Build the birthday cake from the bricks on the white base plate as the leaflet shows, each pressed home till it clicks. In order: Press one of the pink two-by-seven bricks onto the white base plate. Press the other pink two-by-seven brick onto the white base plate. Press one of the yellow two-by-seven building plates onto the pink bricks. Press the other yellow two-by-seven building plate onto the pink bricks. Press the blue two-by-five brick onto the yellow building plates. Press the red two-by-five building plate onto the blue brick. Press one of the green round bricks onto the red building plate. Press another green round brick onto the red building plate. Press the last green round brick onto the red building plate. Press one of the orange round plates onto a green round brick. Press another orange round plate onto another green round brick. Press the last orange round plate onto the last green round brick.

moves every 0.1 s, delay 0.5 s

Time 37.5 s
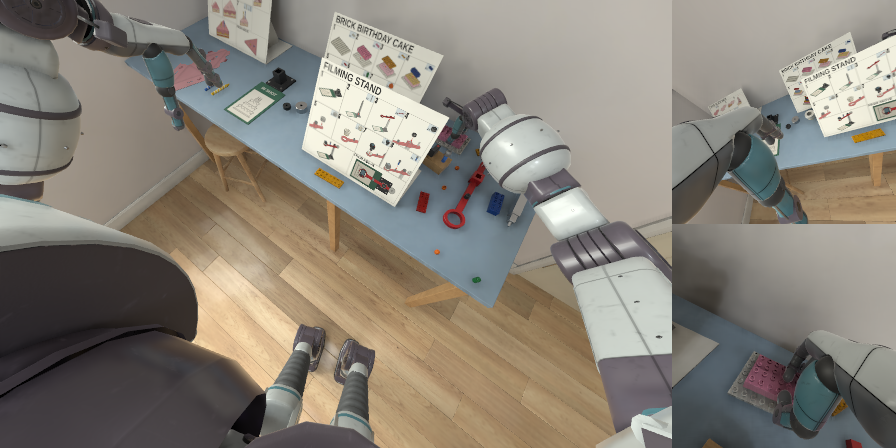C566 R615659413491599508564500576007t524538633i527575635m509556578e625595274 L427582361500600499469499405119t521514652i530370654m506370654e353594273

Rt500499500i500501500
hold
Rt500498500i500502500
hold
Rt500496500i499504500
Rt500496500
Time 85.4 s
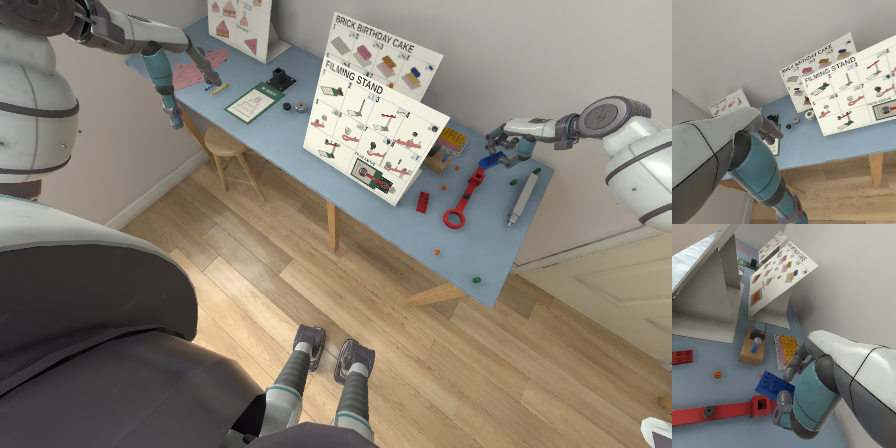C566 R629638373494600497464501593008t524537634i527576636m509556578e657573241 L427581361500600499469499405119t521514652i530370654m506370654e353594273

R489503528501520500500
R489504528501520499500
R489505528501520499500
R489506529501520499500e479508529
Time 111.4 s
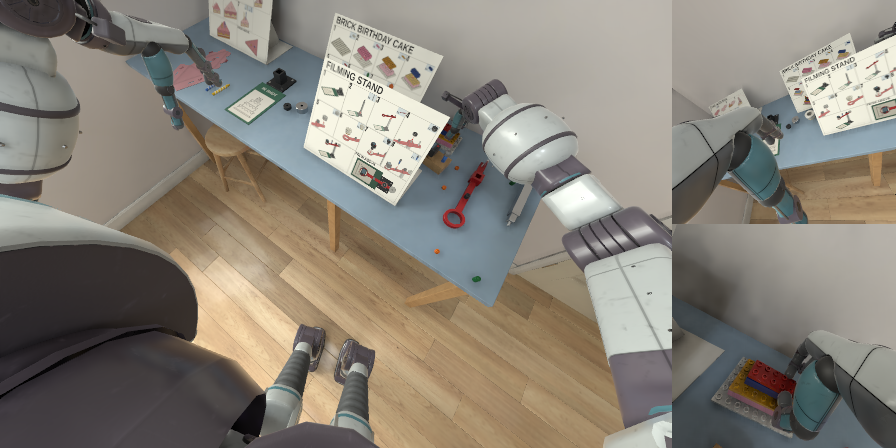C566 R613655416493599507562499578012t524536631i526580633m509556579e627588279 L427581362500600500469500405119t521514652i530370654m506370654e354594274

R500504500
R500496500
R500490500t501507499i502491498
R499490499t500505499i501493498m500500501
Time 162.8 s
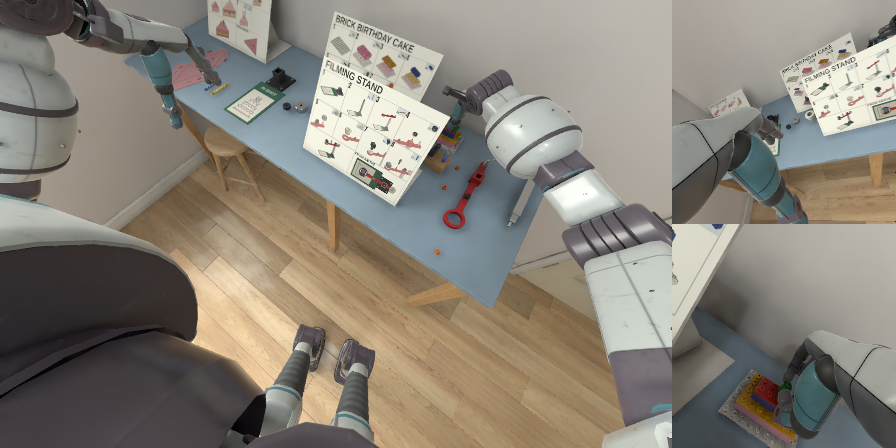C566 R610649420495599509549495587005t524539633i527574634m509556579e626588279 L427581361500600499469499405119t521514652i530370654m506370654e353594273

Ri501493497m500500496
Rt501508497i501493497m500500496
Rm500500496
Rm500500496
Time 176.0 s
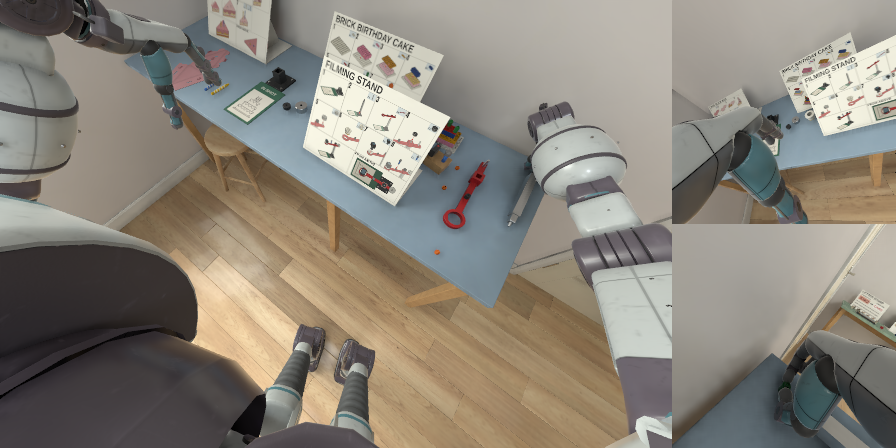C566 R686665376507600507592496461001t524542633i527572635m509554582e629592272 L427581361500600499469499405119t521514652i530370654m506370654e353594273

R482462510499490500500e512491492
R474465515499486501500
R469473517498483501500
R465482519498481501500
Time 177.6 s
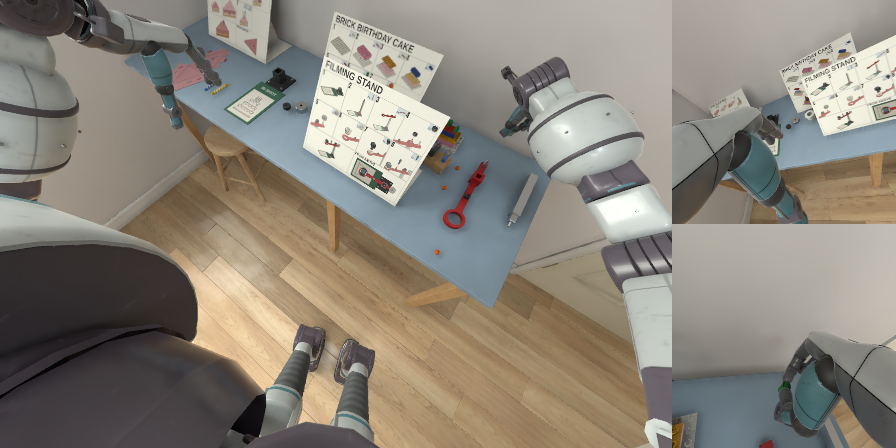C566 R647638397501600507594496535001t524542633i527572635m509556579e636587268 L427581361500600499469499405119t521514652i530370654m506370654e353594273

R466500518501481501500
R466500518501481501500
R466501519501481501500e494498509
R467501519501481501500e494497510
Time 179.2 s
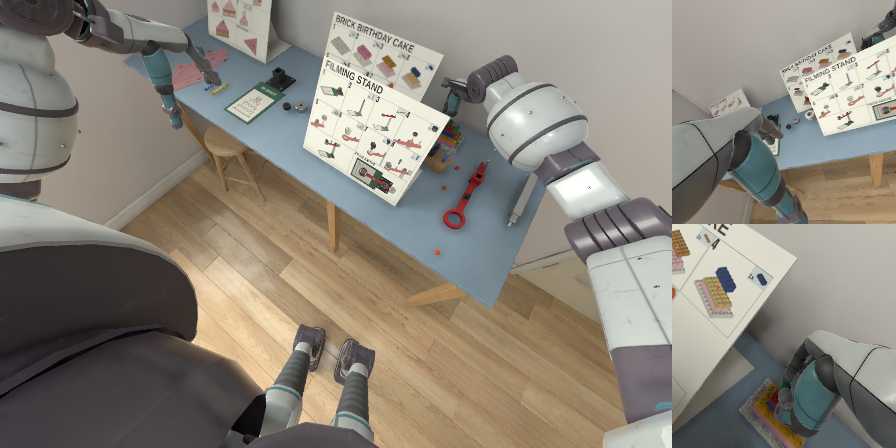C566 R601642422493599507532496595001t524542633i527572635m509556579e625586281 L427581361500600499469499405119t521514652i530370654m506370654e353594273

R501511501
R500513500
R500513499
R499510500
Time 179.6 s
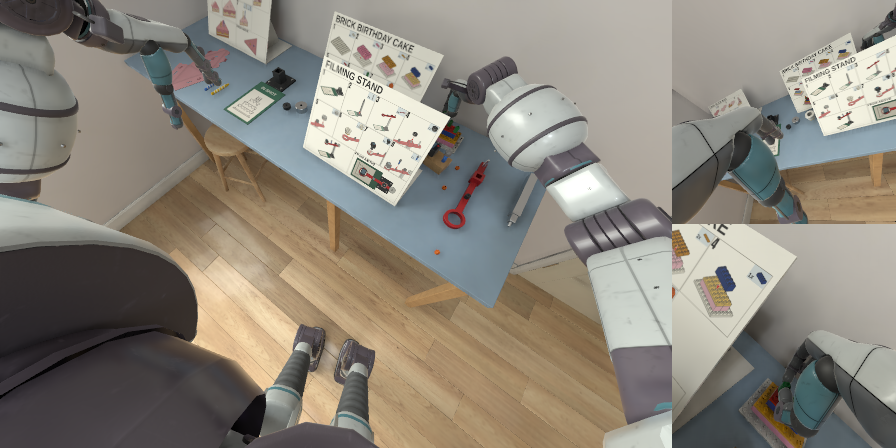C566 R601643422493599508532495594001t524542633i527572635m509556579e626586280 L427581361500600499469499405119t521514652i530370654m506370654e353594273

R500508500
R500504500
hold
hold
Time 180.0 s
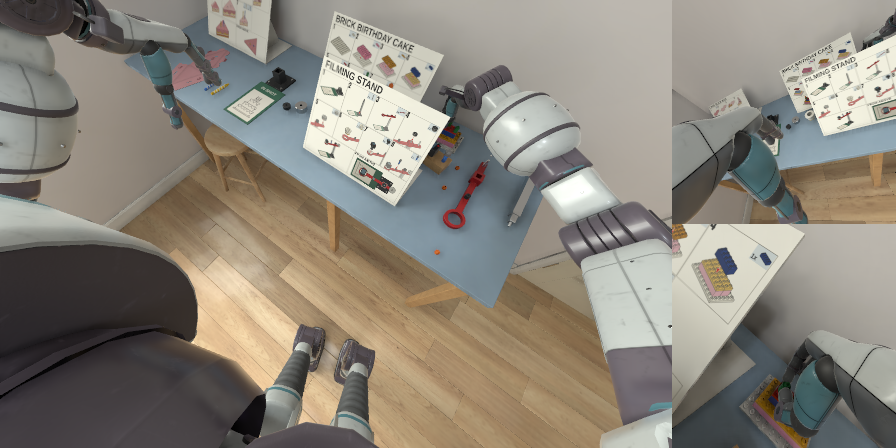C566 R602648422493599508532495594001t524542633i527572635m509556579e624589280 L427581361500600499469499405119t521514652i530370654m506370654e353594273

R500504500
R500506500
R500509500
R500511500
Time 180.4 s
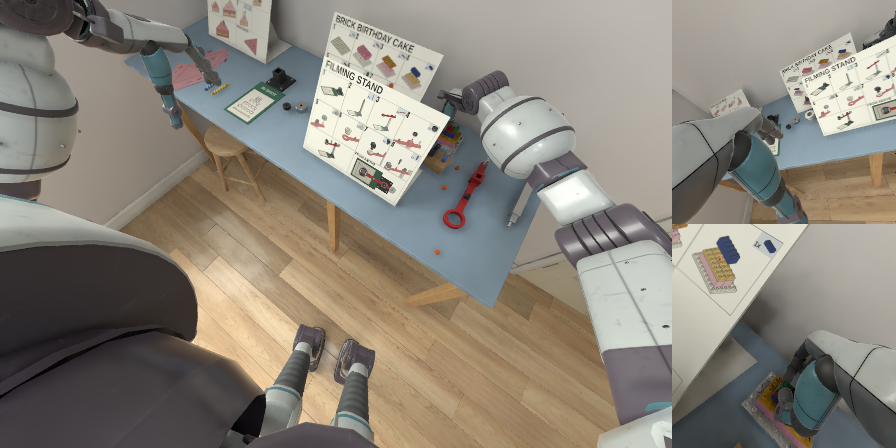C566 R602650422493599508532495594001t524542633i527572635m509556579e624590280 L427581361500600499469499405119t521514652i530370654m506370654e353594273

R500511500500500500500t502507498i501492496
R500510500
R500506500
R500503500
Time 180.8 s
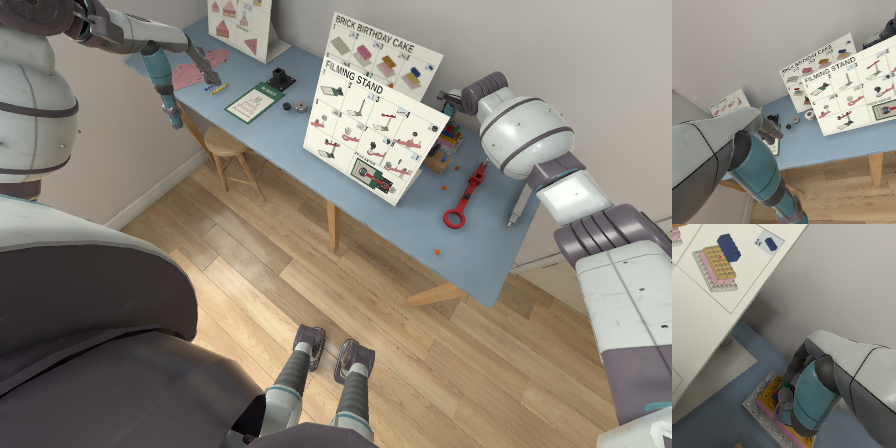C566 R602651422493599508532495594001t524542632i527572635m509556579e623590280 L427581361500600500469499405119t521514652i530370654m506370654e353594273

R500502500
hold
hold
R500501500
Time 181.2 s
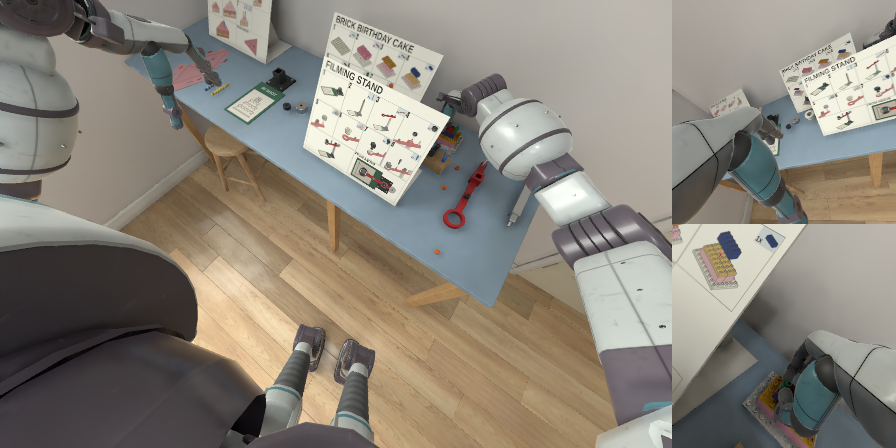C566 R602651422492599509532494594002t524541632i527572634m509556579e623591280 L427581361500600499469499405119t521514652i530370654m506370654e353594273

hold
hold
hold
R500500500
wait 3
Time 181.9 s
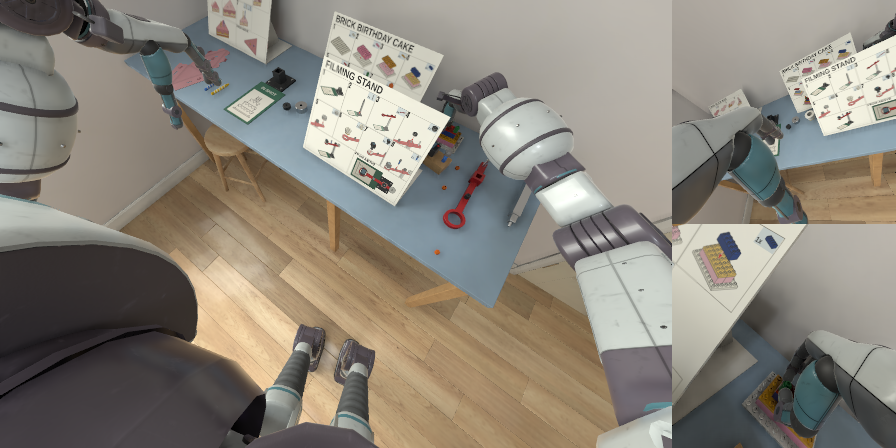C566 R602651422492599508532494594002t524541633i527572634m509556579e623590280 L427581361500600499469499405119t521514652i530370654m506370654e353594273

R500501500t501506498i501494498
R500502500t500502499i500498499
R500503500t500499500i500501500
hold
R500503500t500499500i500501500
Rt500499500i500501500
Rt500496500i499503500
Rt500494501i499507500m500499505
Rt500496500m500498509
Rt500499500m500498509
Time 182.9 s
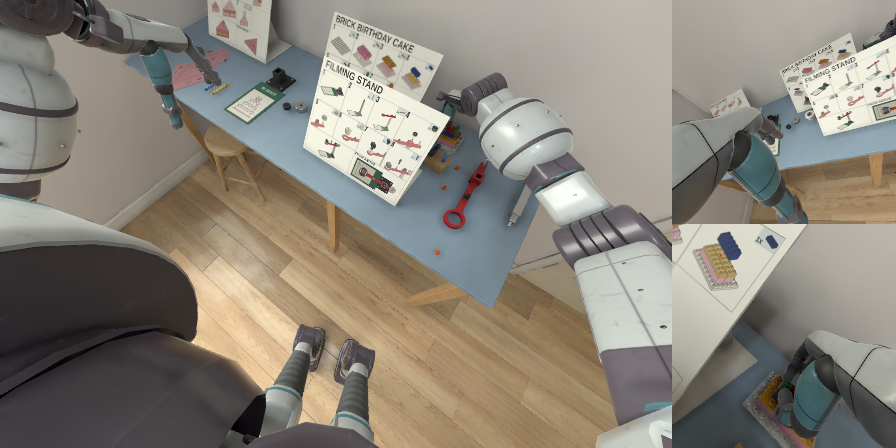C566 R602651422492599508532495594004t524540633i527573634m509556579e623591280 L427581361500600499469499405119t521514652i530370654m506370654e353594273

Rt500501500i500501501m500500507
Rm500501505
hold
R500499500m500500502
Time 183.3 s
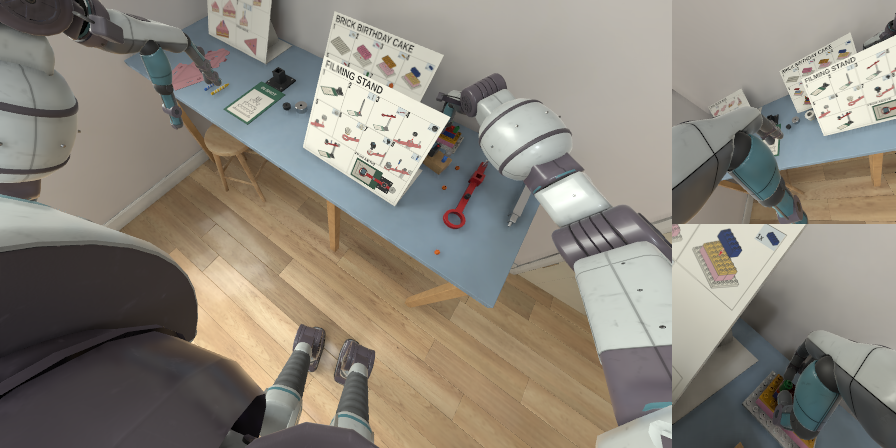C566 R601651422493599508532495594011t524535633i526578634m509555582e623591280 L427581361500600499469499405119t521514652i530370654m506370654e353594273

R500497500
R500493500
R500489500
R500482499
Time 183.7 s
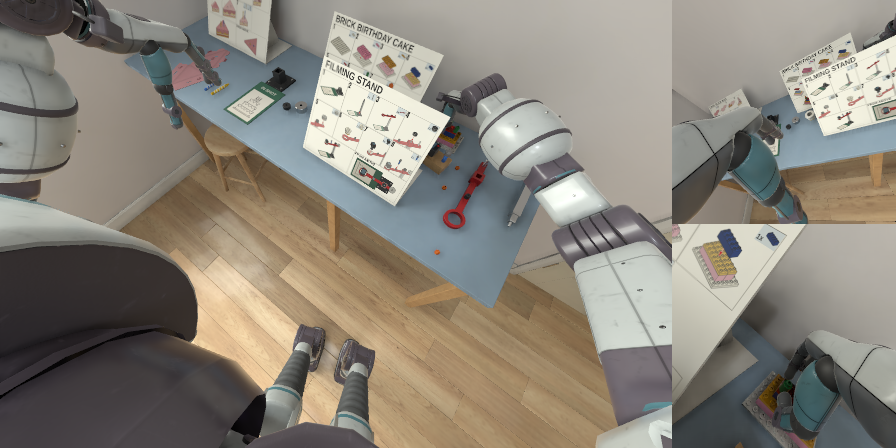C566 R601651422493599508532494594011t524535633i526580635m509554591e623591280 L427581361500600499469499405119t521514652i530370654m506370654e353594273

R499476496500499500500
R497469485499498500500
R496469470499497500500e526491479
R495477456499495500500e531494468
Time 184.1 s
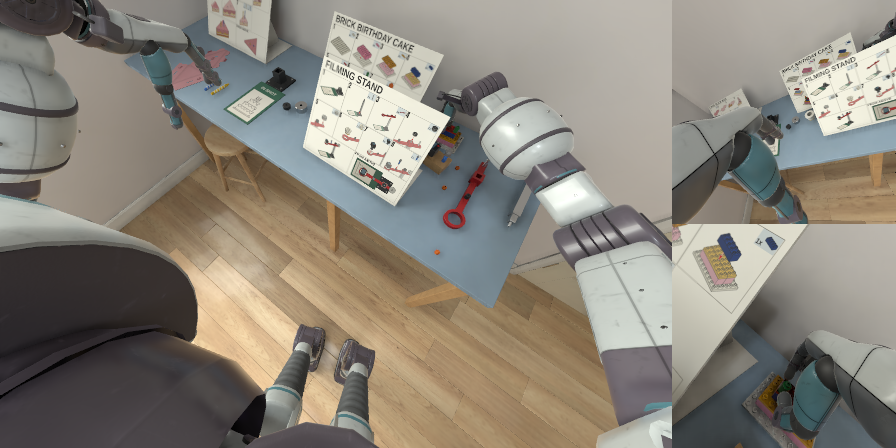C566 R601650422493599508532494594011t524536633i526580635m509554592e624590279 L427581361500600499469499405119t521514652i530370654m506370654e353594273

R494487448499494500500e531498461
R492494445498494501500e529500459
R492497444498494501500e527499459
R492499445498494501500e525497458
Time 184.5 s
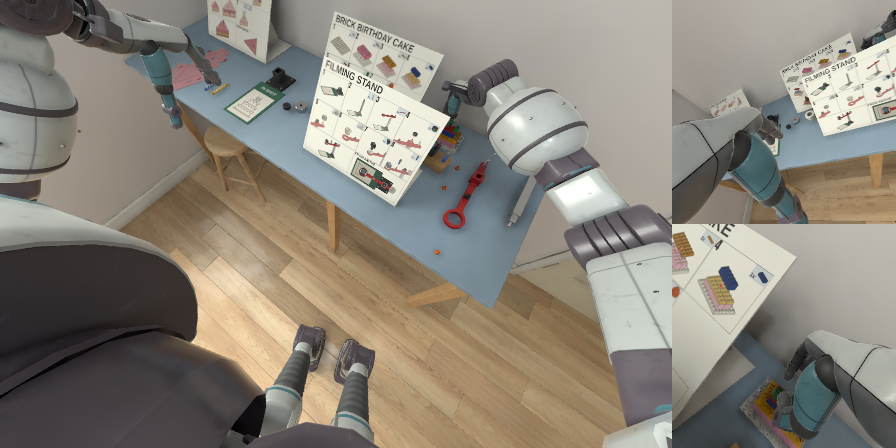C566 R601638417493599508531495595011t524536633i526581635m509554592e631587275 L427581361500600499469499405119t521514652i530370654m506370654e353594273

R492499444498494501500
R492500444497494501500
R492501443497493501500
R493501444498493501500e520489458
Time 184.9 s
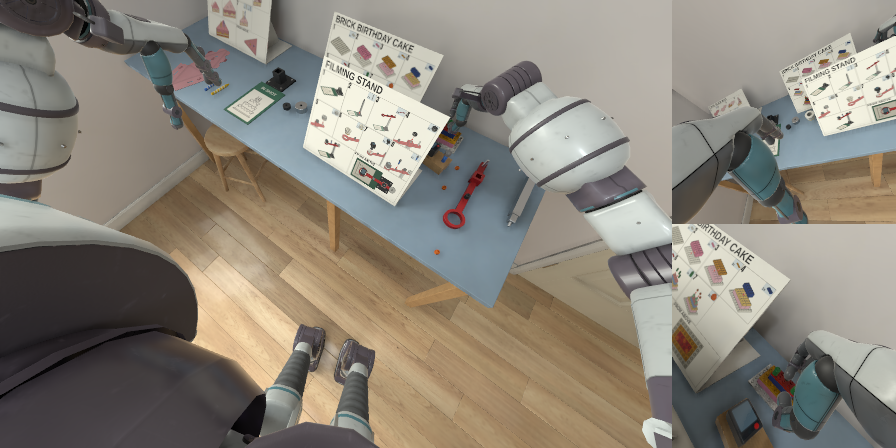C566 R598633396493599507523494597011t524536633i526581635m509554592e643586258 L427581361500600499469499405119t521514652i530370654m506370654e353594273

R493501444498494501500e519486458
R492501444498494501500e517485459
R492501444498494501500e516484458
R492503444498494501500e514482458
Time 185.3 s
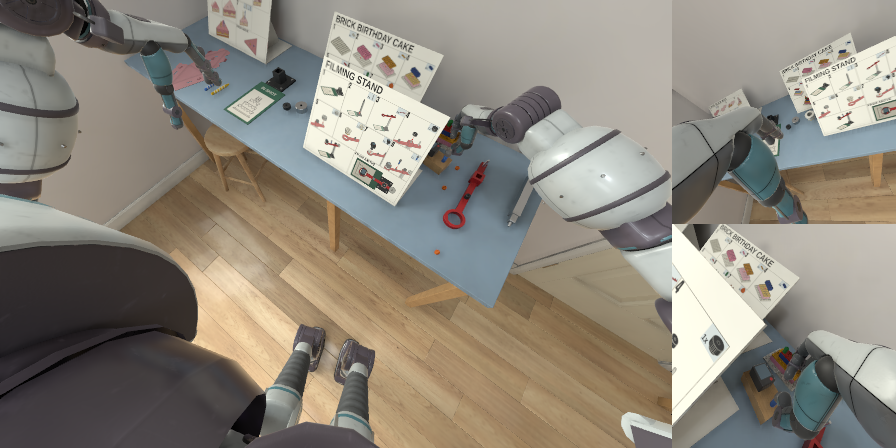C566 R595632373493600505515496599011t524536633i526581635m509554592e652585240 L427581361500600499469499405119t521514652i530370654m506370654e353594273

R493505444498494501500e512480458
R493508444498494501500e511479458
R492511444498494501500e509478459
R492514446498494501500
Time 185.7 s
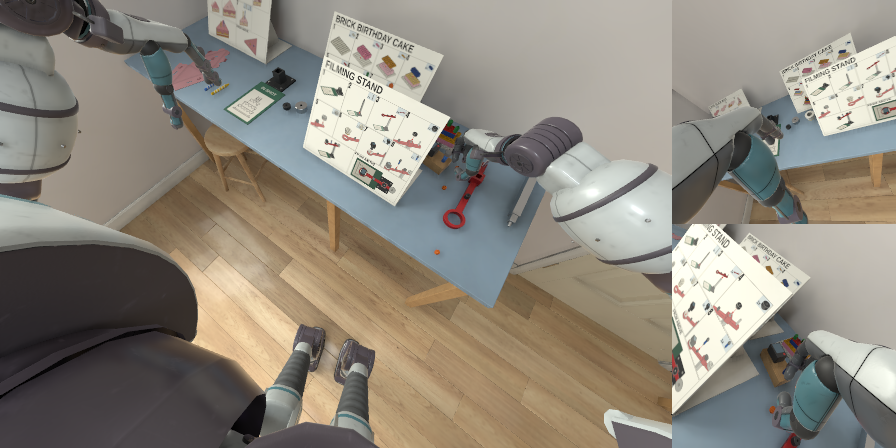C566 R592632350492600504506497600011t524536633i526581635m509554592e659579222 L427581361500600499469499405119t521514652i530370654m506370654e353594273

R493518448498494501500
R494528451498494501500
R495534458499495500500
R496541470499497500500
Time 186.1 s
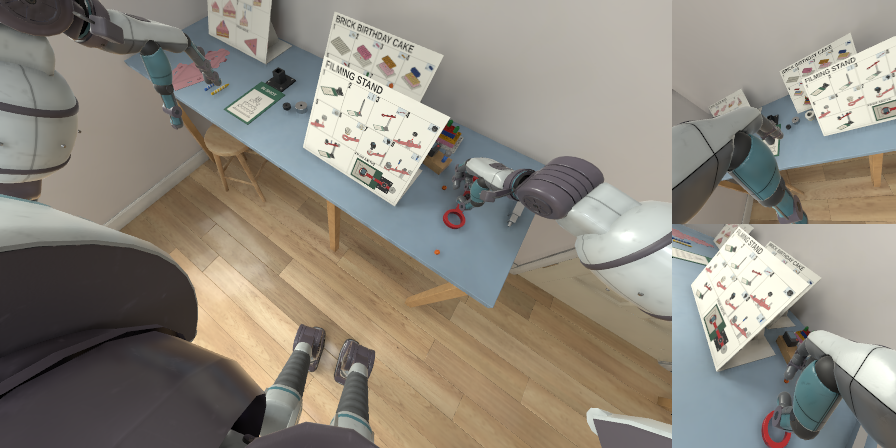C566 R589634327492600502498498600011t524536633i526581635m509554592e664570205 L427581361500600499469499405119t521514652i530370654m506370654e353594273

R497543482499498501500
R499536493
R500525498
R500512500
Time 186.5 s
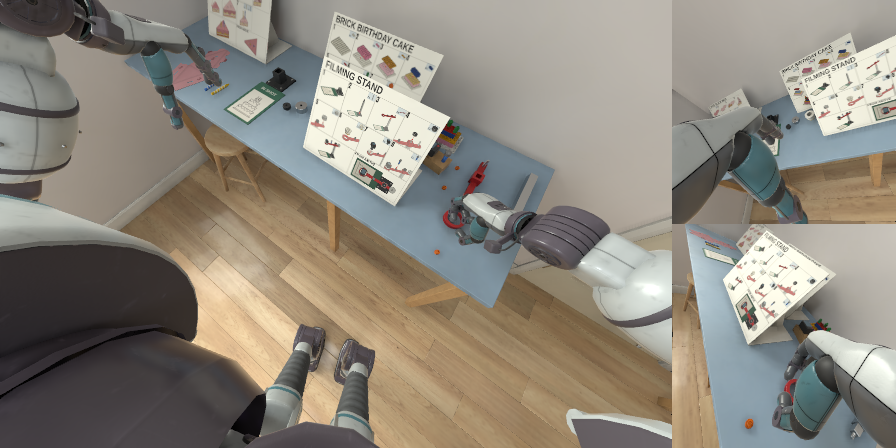C566 R586643306492600500489499599011t524536633i526580635m509554592e665564191 L427581361500600499469499405119t521514652i530370654m506370654e353594273

R500504500
hold
hold
R496503502
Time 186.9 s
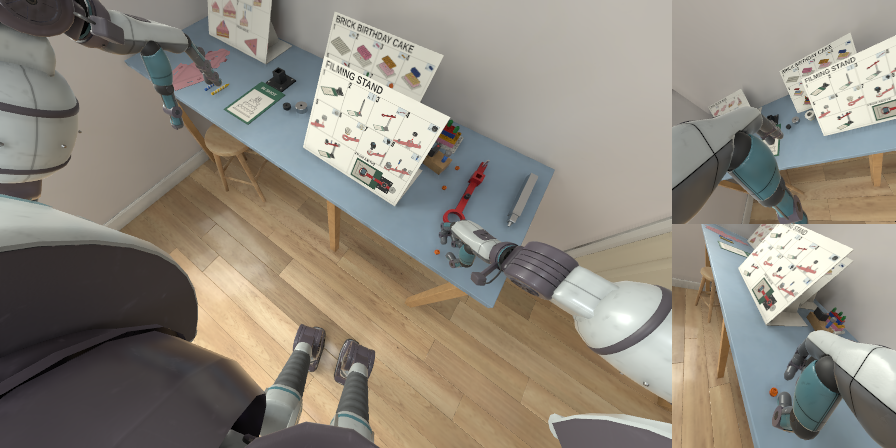C566 R585659300491600499487500599011t524536633i526580635m509554592e663569189 L427581361500600499469499405119t521514652i530370654m506370654e353594273

R492506504
R494508504e498509507
R498508502e499504505
R500507500
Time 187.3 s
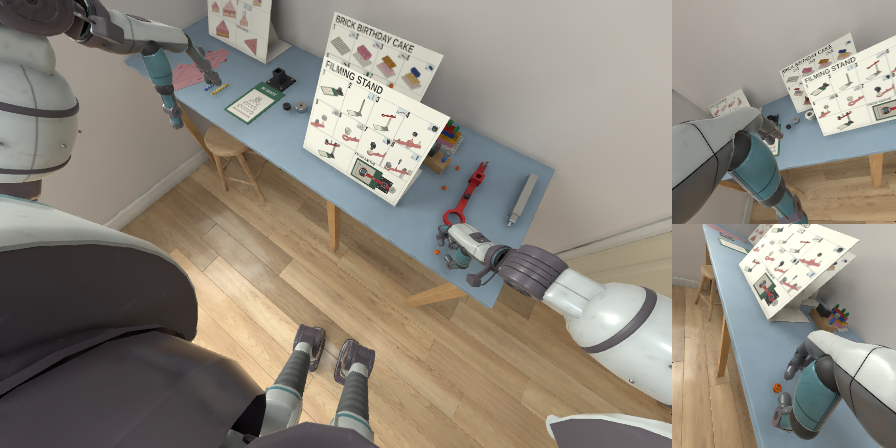C566 R585661300491600499487500599011t524536633i526580635m509554592e663569190 L427581361500600499469499405119t521514652i530370654m506370654e353594273

R500507499
R500507499
R500506500
hold
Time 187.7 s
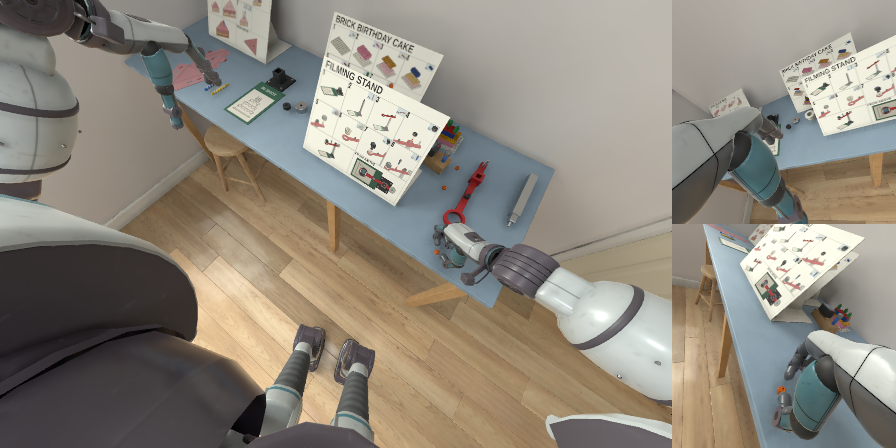C566 R583663301491600499487500599011t524536633i526580635m509554592e662572192 L427581361500600499469499405119t521514652i530370654m506370654e353594273

hold
hold
R500501500t500503500i500497500
R501501501t500504500i500495500
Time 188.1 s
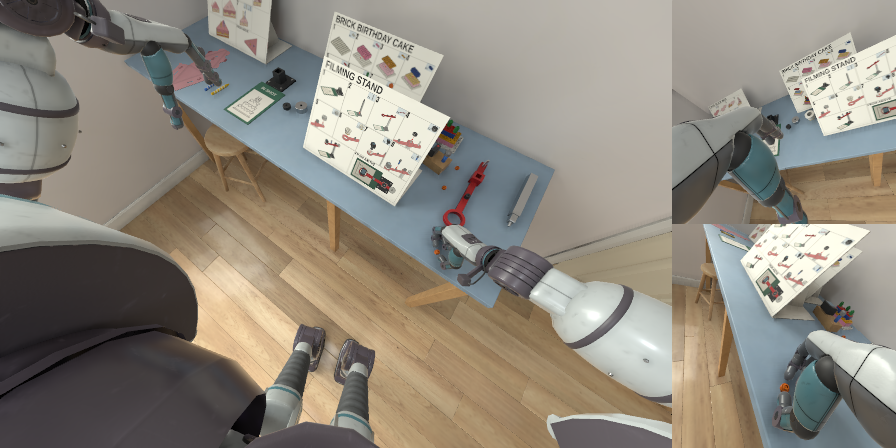C566 R583666301491600499487500599011t524536633i526580635m509554592e662574192 L427581361500600499469499405119t521514652i530370654m506370654e353594273

Rt500504500
Ri500496500
Rt500502500i500496500
Rt500502500i500496500
Rt500503500i500496500
Rt500500499i500499500
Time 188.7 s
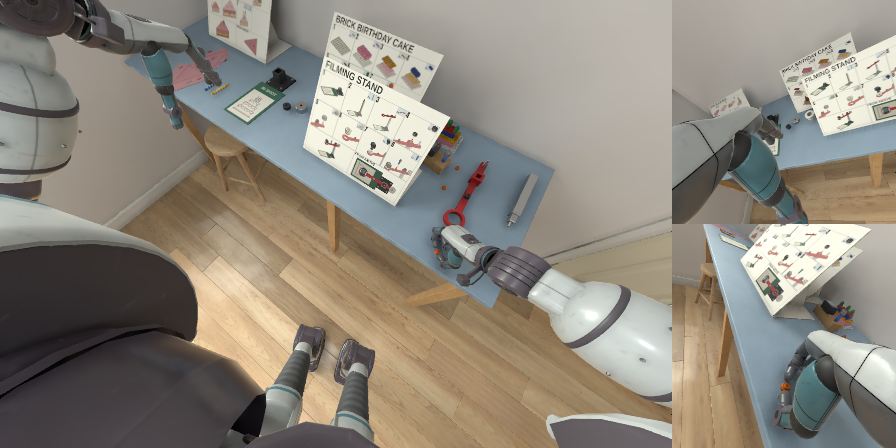C566 R583667301491600499487500599006t524539633i526577635m509554592e662574192 L427581361500600499469499405119t521514652i530370654m506370654e353594273

Rt500502499i500498499m500500498
Rt501503499i501497499m500500497
Rt501504499m500500496
Rm500500497
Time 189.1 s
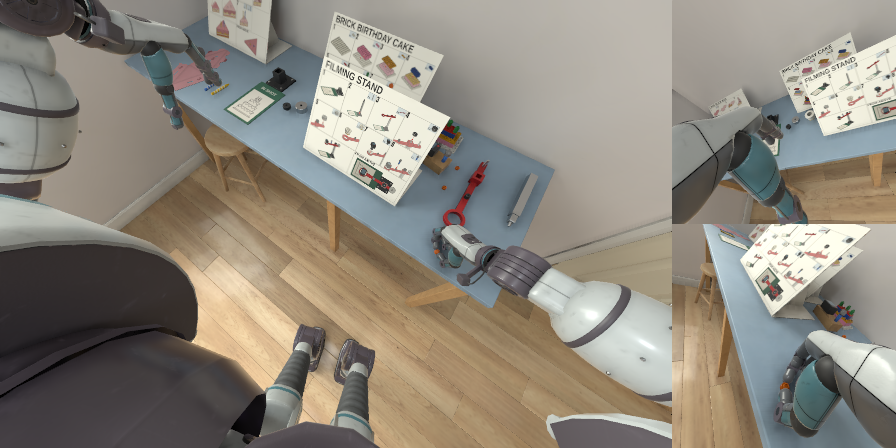C566 R583667301491600499487500599001t524541633i527572635m509554592e662574192 L427581361500600499469499405119t521514652i530370654m506370654e353594273

Ri500497499m500500497
hold
hold
R500496500
R500491501
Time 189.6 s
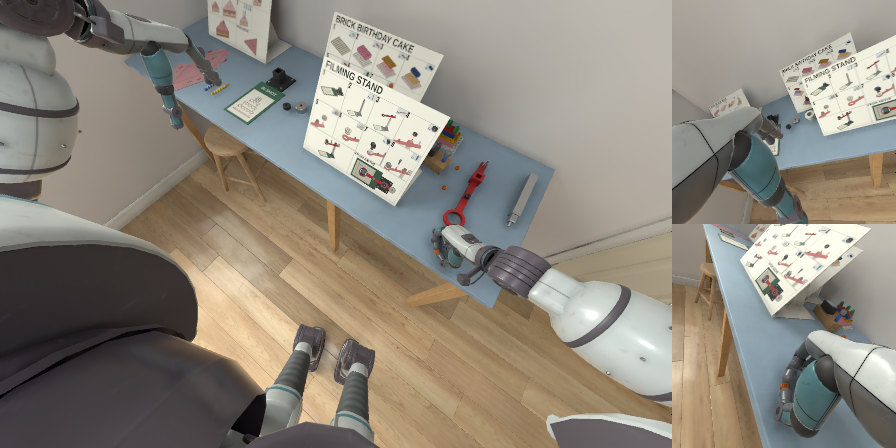C566 R583667301491600499487500599001t524541633i527572635m509554589e662574192 L427581361500600499469499405119t521514652i530370654m506370654e353594273

R501485505
R503481511500502500500t501504499i501496499m500500499
R507478524500505500500
R511479536500507500500t500505498i501495497m500500498
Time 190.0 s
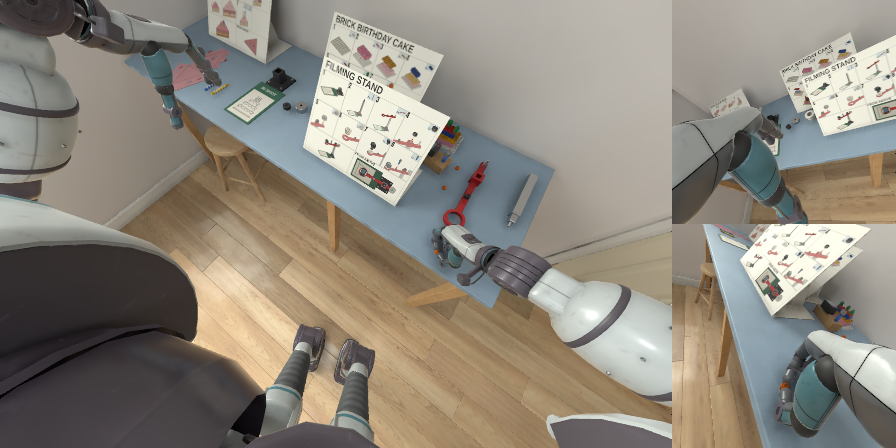C566 R583667301491600499487500599001t524542633i527572635m509554587e662574192 L427581361500600499469499405119t521514652i530370654m506370654e353594273

R513479544500508499500t500507498i501494497m500501498
R513481547500509499500
R514481548501510500500t501508497i501493497m500501498e496512531
R514481548501510500500
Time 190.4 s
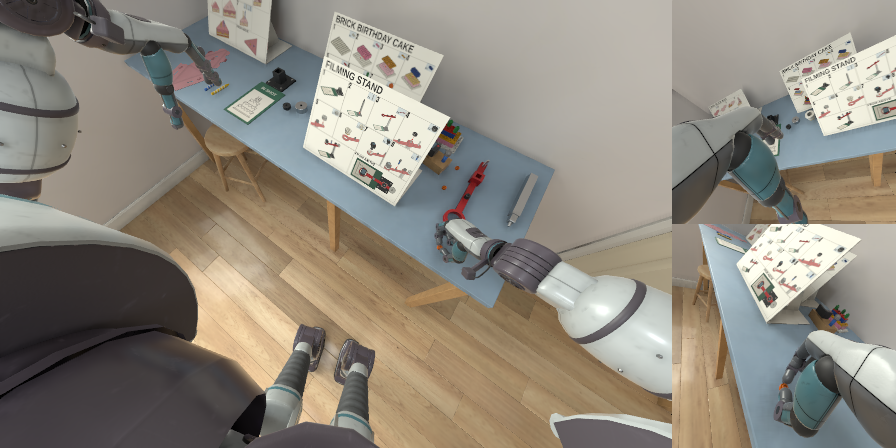C566 R584659306491600499490500600000t525542633i527571636m509554586e662572194 L427581361500600499469499405119t521514652i530370654m506370654e353594273

R514481548501509499500t501509496i501491496m500500497
R513481547501509499500i502490495m500500497
R514483548501510499500t501510495
R514483548501510500500e491509537
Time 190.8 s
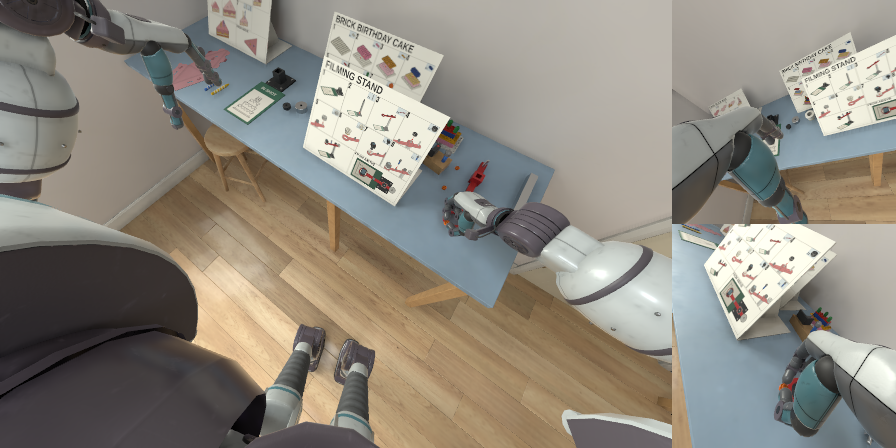C566 R589652322491600500501500600001t524542634i527571636m509555584e661576202 L427581361500600499469499405119t521514652i530370654m506370654e353594273

R513484549501509499500e490507538
R513485549501509499500e488507539
R513487550501509498500m500500499e485508539
R513490549502509498500e484507539
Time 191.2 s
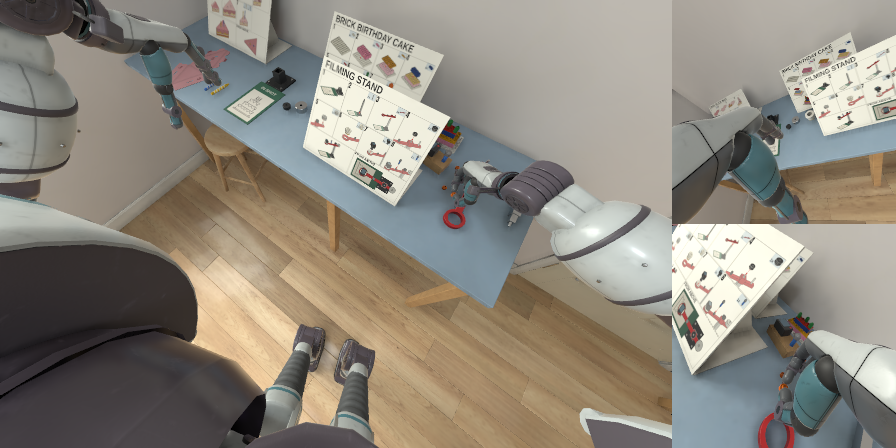C566 R596643345491600502517500599001t524542634i527571636m509555580e658583219 L427581361500600499469499405119t521514652i530370654m506370654e353593273

R513491550502509498500e483506540
R513493550502510499500e482505540
R513495551502510499500
R514497551502509498500
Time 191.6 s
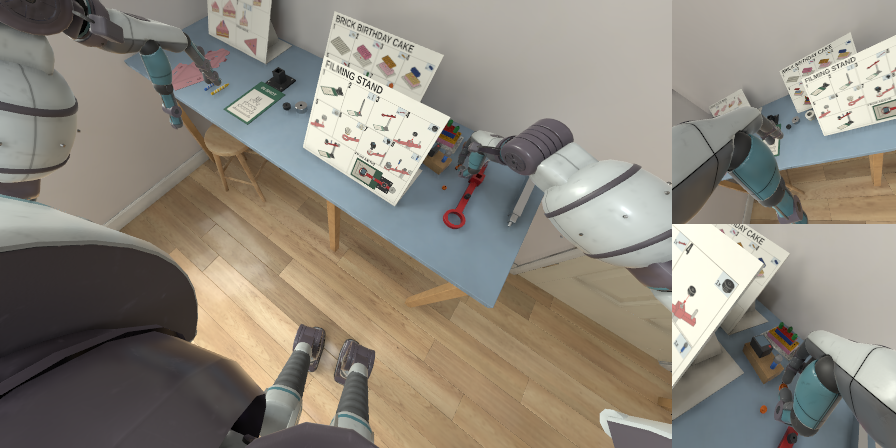C566 R602636365492600503530499596001t524542634i527571636m509555580e653585235 L427581361500600499469499405119t521514652i530370654m506370654e353593273

R514502550501509499500
R514506549502510499500e475501539
R513514544502509499500e476501534
R511520535502507498500
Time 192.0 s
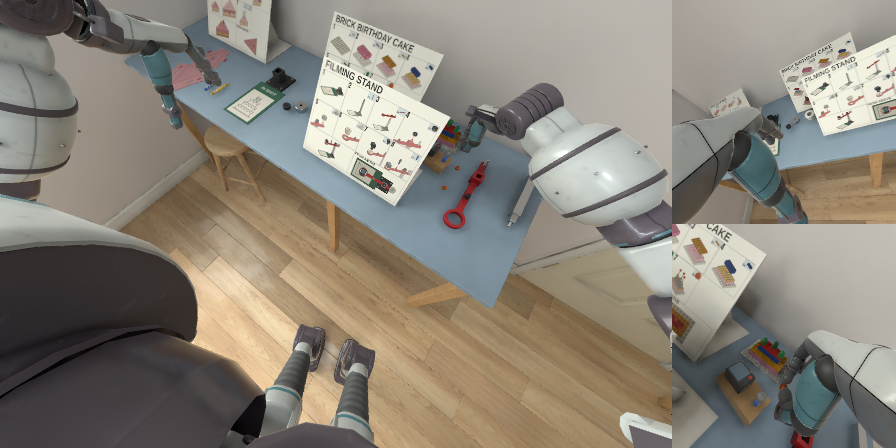C566 R607633386493600506542498591001t524542634i527571636m509555579e645587252 L427581361500600499469499405119t521514652i530370654m506370654e353593273

R506522521502504499500
R502521508
R501514500501501499500
hold
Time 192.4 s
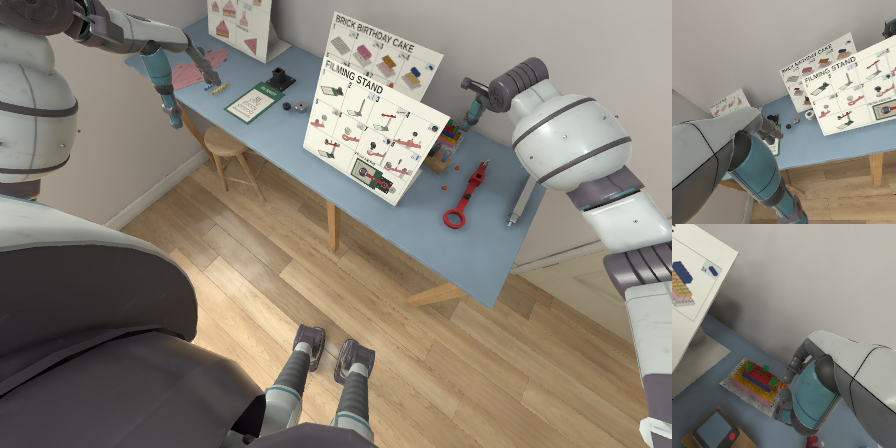C566 R613635407494600507554497584001t524542634i527571636m509555579e635588269 L427581361500600499469499405119t521514652i530370654m506370654e353593273

R500500500
hold
hold
hold
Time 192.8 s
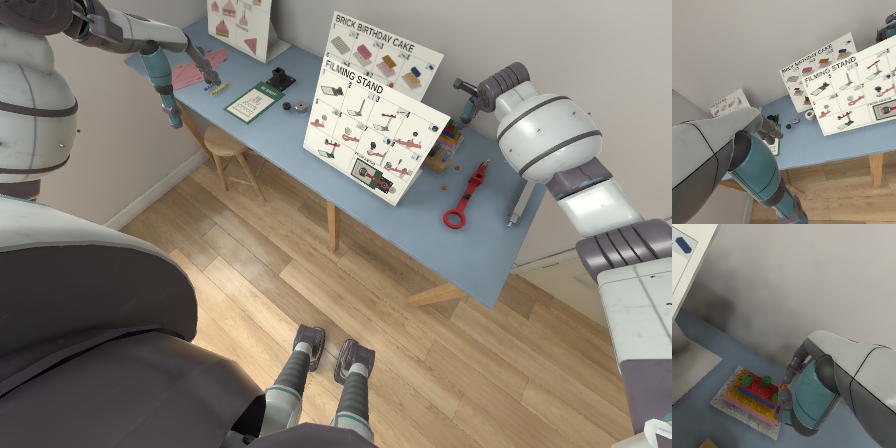C566 R614643412495600508557496582001t524542634i527571636m509555579e630590273 L427581361500600499469499405119t521514652i530370654m506370654e353593273

R501502499
R502504498
R502504498
R501503499
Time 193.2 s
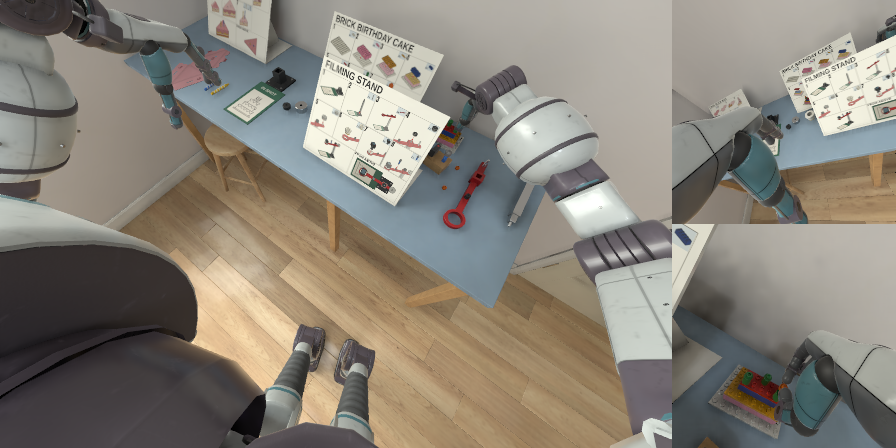C566 R614643412495600509557496582001t524542634i527571636m509555579e630590273 L427581361500600499469499405119t521514652i530370654m506370654e353594273

R500504500
R500505500
R500504500
hold
hold
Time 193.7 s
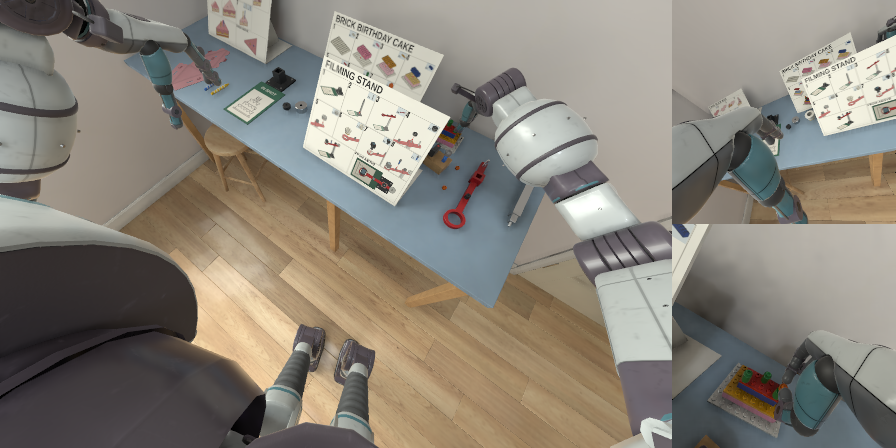C566 R615644412495600509557496582001t524542634i527571636m509555579e630591272 L427581361500600499469499405119t521514652i530370654m506370654e353594273

R500501500
R500500500
R500501500
hold
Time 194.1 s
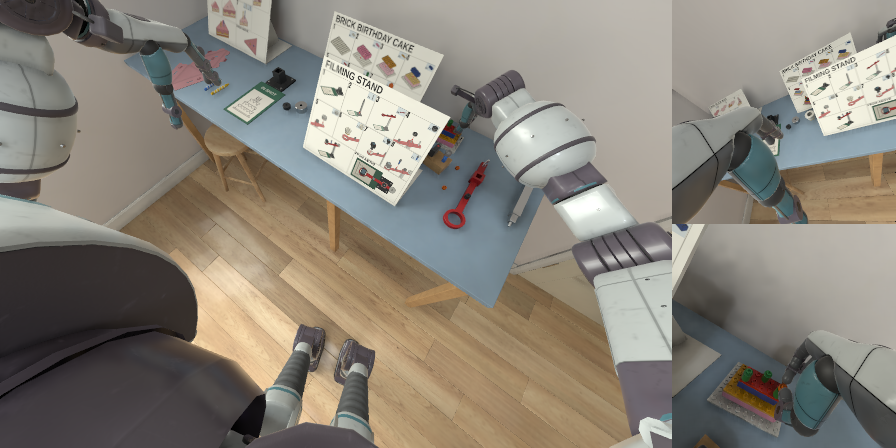C566 R615645412495599509557495582000t524543633i527571636m509555579e630591272 L427581361500600499469499405119t521514652i530370654m506370654e353594273

R500502500
R500503500
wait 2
R500504500
R500506500
R500508500
R500510500
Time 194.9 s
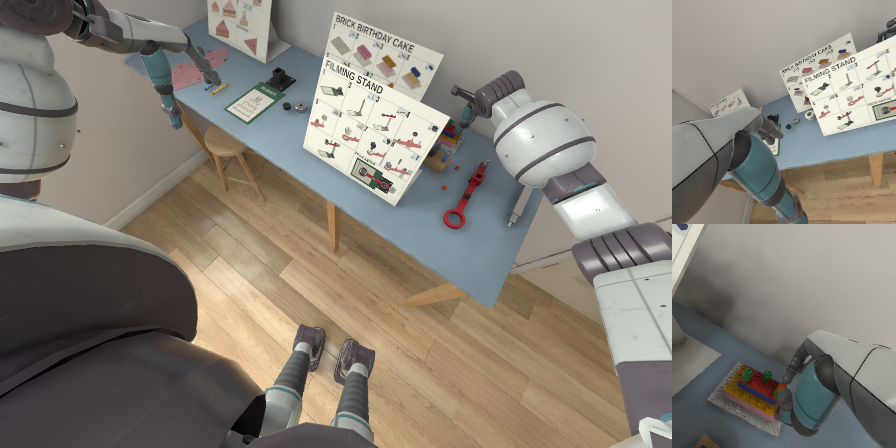C566 R615646412495599509557495582000t524543633i527571636m509555579e630591272 L427581361500600499469499405119t521514652i530370654m506370654e353594273

R500511500t502510496
hold
R500507500
R500505500
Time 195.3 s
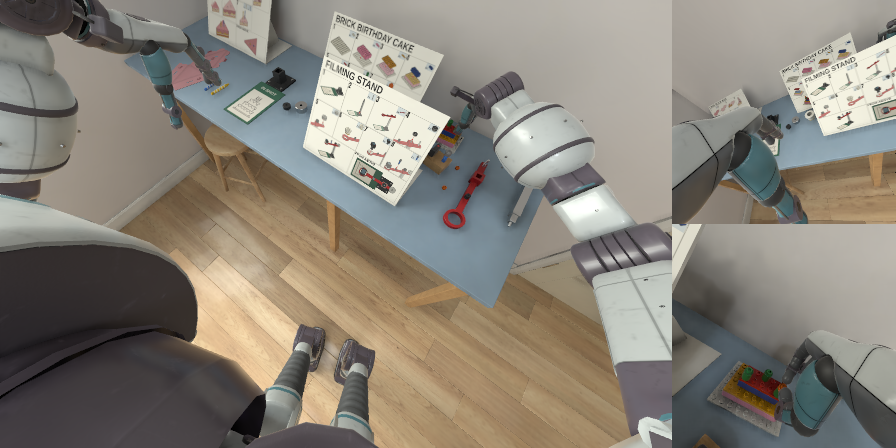C566 R615646412495599509557495582000t524542633i527571636m509555579e630592272 L427581361500600500469499405119t521514652i530370654m506370654e353594273

hold
hold
hold
R500501501500500500500
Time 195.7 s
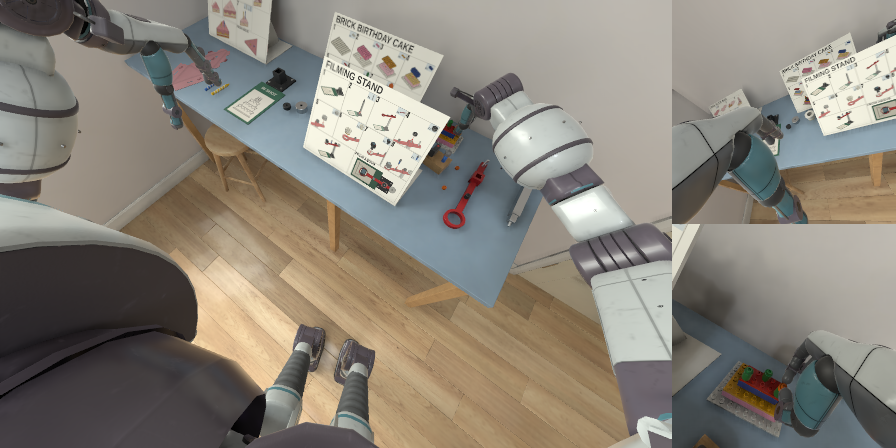C566 R615647412495599509557495582001t524542633i527571635m509555579e630592272 L427581361500600499469499405119t521514652i530370654m506370654e353594273

hold
hold
hold
R500500500
hold
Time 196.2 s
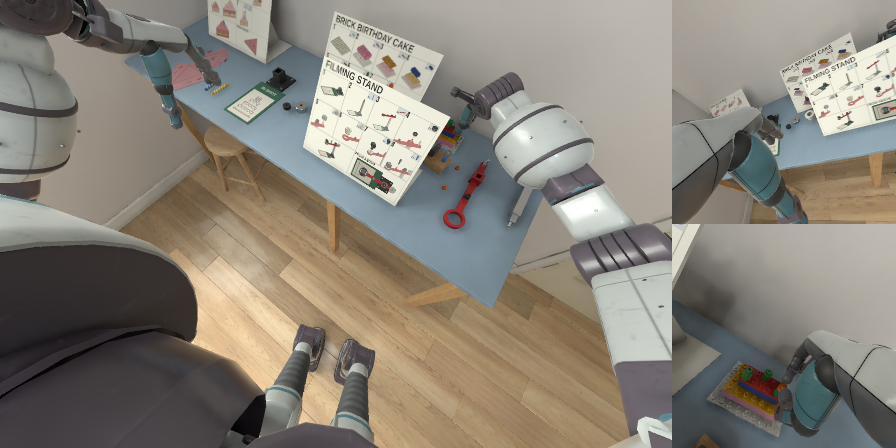C566 R615646412495599509557495582001t524542633i527571635m509555579e630592272 L427581361500600499469499405119t521514652i530370654m506370654e353594273

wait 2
Rt501510495
R500502500t501505498i501496498
R500504499t500499500i500499500
R499505499i500501500
hold
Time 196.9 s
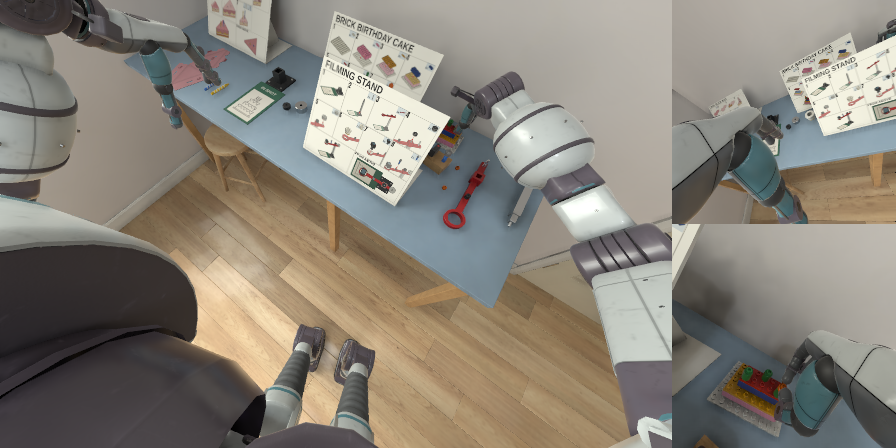C566 R615646412495599509557495582000t524542634i527571636m509555579e629592272 L427581361500600499469499405119t521514652i530370654m506370654e353593273

Rt500498500i500502500
Rt500498500i500502500
Rt500494500i499506500m500500501
Rt500493500i498510500m500499507
Rt500496500m500498509
Rt500499500i499503500m500499509
